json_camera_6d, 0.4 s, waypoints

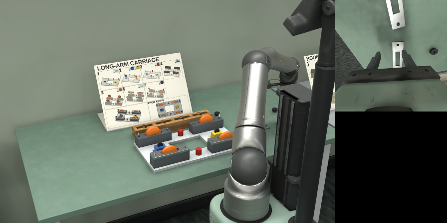R 514 10 1932, 2 90 44, -20 -43 88, 60. Base. Camera 959, -3 -89 -45
{"arm": {"position": [0.514, 0.010, 1.932], "rotation": [-0.979, 0.110, -0.171, -0.203, -0.431, 0.879], "gripper": 0.060}, "base": [0.000, 0.000, 0.000]}

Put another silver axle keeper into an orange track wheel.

{"arm": {"position": [0.566, 0.014, 1.971], "rotation": [-0.986, 0.097, -0.134, -0.163, -0.440, 0.883], "gripper": 0.060}, "base": [0.000, 0.000, 0.000]}
